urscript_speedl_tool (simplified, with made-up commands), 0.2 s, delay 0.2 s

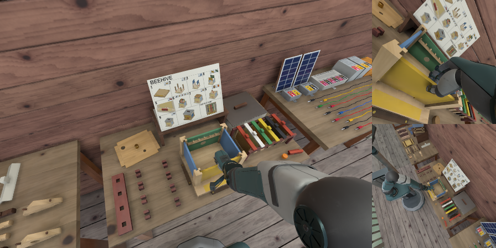R 159 710 305, 14 98 12, -20 -10 98, 7, tips 15 35 124, 27 56 125, 5 60 126. Base. Head 70 53. Camera 873, 0 79 61, 100 0 0

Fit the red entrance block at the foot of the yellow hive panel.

speedl(in_tool([0.002, 0.001, 0.002, 0.00, 0.00, 0.00]), a=5)
rq_move(173)
set_thumb([-0.002, 0.000, 0.000])
set_index([-0.014, 0.007, 0.002])
set_middle([-0.003, -0.005, 0.002])
set_base([0.000, 0.000, 0.00])
set_head([0.00, 0.00])
